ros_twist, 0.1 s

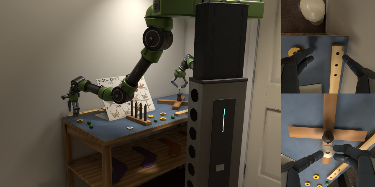R 706 -258 945, 0 0 -100, -47 -88 0, 21, tips 0 -19 128, 12 19 131, -12 19 130. L 626 597 850, 13 7 -99, 95 28 14, 74, tips 0 46 145, 12 -45 147, -12 -45 146. Base. Camera -1122 770 1351, 91 -35 -21, -35 -94 0

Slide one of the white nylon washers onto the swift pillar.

right_twist: {linear: {x: 0.000, y: 0.000, z: 0.000}, angular: {x: 0.00, y: 0.00, z: 0.00}}
right_gripper: {position: 0.006}
right_thumb: {thumb_x: 0.000, thumb_y: 0.000, thumb_z: 0.000}
right_index: {index_x: 0.000, index_y: 0.000, index_z: 0.000}
right_middle: {middle_x: 0.000, middle_y: 0.000, middle_z: 0.000}
left_twist: {linear: {x: 0.000, y: 0.000, z: 0.000}, angular: {x: 0.00, y: 0.00, z: 0.00}}
left_gripper: {position: 0.075}
left_thumb: {thumb_x: 0.000, thumb_y: 0.000, thumb_z: 0.000}
left_index: {index_x: 0.000, index_y: 0.000, index_z: 0.000}
left_middle: {middle_x: 0.000, middle_y: 0.000, middle_z: 0.000}
cmd_vel: {linear: {x: 0.000, y: 0.000}, angular: {z: 0.00}}
